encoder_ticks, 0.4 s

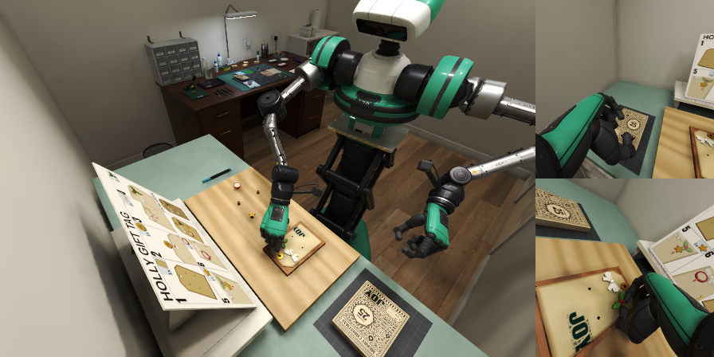R joints 70 16 -83 68 46 -47 37, 612 25 890, 6 2 -100, 90 44 6, 2, tips 18 34 106, 19 57 108, 6 44 66, -10 42 59, -22 41 54. L joints 24 92 -42 129 11 -39 128, 490 304 1020, 50 -42 -76, -79 -57 -20, 14, tips 17 -26 106, 17 -68 108, 7 -43 74, -10 -40 66, -21 -39 60. Torso joints 323. Base. Camera 953 272 1543, -56 -48 -67, -65 76 0
2839,2234,1105,2823,2567,1516,2464,2,18,34,106,19,57,108,6,44,66,-10,42,59,-22,41,54,2318,3096,1564,3518,2176,1607,3505,14,17,-26,106,17,-68,108,7,-43,74,-10,-40,66,-21,-39,60,323,0,0,2048

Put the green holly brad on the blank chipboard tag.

2836,2241,1105,2833,2563,1515,2468,0,19,38,105,20,52,106,6,44,64,-11,43,57,-22,41,53,2318,3096,1564,3518,2176,1607,3505,14,17,-26,107,17,-67,108,7,-43,74,-10,-40,66,-21,-38,60,323,0,0,2048
